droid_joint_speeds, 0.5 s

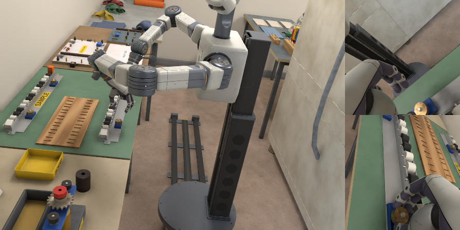R joints 103 59 -124 120 86 -30 -2, 459 -166 24, 0 0 -100, 48 88 0, 17, tips 9 29 124, 26 60 125, 4 64 125, -10 43 56, -22 42 50. L joints 94 35 -100 92 121 -105 -128, 452 179 89, 1 -1 -100, 100 -10 1, 40, tips 15 -19 124, 24 -75 126, 6 -74 125, -10 -40 65, -21 -40 58. Torso joints 669. Base. Camera 301 1512 813, -5 -88 -48, -99 -1 12

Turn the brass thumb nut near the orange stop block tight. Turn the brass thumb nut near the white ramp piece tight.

[-0.02, 0.00, -0.01, 0.00, -0.03, 0.02, 0.01, 0.76, -0.038, -0.079, 0.033, 0.012, 0.039, 0.014, -0.001, 0.045, 0.017, 0.000, 0.000, 0.000, 0.000, 0.000, 0.000, 0.18, 0.13, -0.02, 0.14, 0.15, -0.08, 0.05, 0.58, 0.000, 0.000, 0.000, 0.000, 0.000, 0.000, 0.000, 0.000, 0.000, 0.000, 0.000, 0.002, 0.001, 0.002, 0.003, 0.012, 0.000, 0.000, 0.000]
